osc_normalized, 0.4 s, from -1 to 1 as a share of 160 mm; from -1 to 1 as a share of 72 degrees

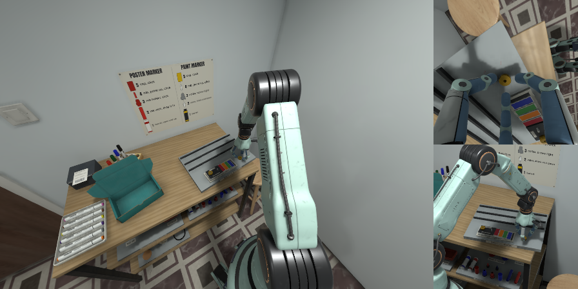R 391 -313 53, -1 0 -100, -43 90 0, 38, tips 0 -27 147, 23 14 147, -24 14 147. Base. Camera 36 159 713, 55 -45 -70, -63 -78 0

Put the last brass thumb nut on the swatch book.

[0.010, 0.005, -0.074, 0.000, 0.000, 0.000, 0.46, 0.000, 0.000, 0.000, 0.000, 0.000, 0.000, 0.000, 0.000, 0.000, 0.000, 0.000, 0.000]
